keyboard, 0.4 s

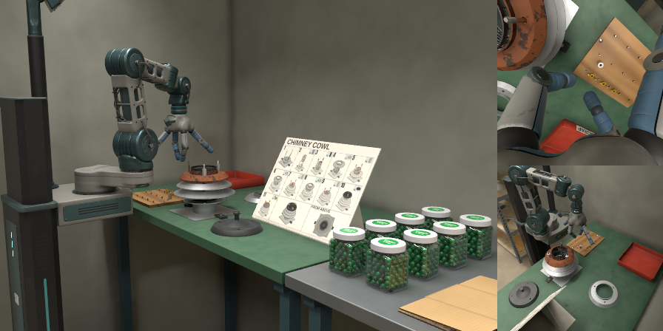R -258 254 1916, 0 100 1, -45 -1 89, 22, tips 0 -21 158, 124 0 139, 0 21 157, -124 0 138. Base. Camera 437, 0 15 99, 100 1 0

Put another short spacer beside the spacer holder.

> d68 r43 s43 q5
